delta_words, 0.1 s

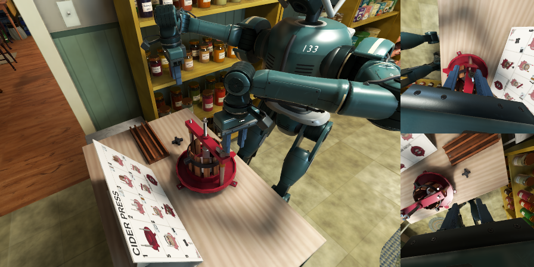R -100 352 715, 5 100 2, -35 0 94, 41. L 82 423 425, 1 100 0, -90 1 -44, 37. Base. Camera 1438, -2 66 75, 100 4 0

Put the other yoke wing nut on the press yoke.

R left 25 down 32 near 20 tipaway 1 cw 20 tipright 3 L right 50 up 27 near 25 tipaway 0 B500500500
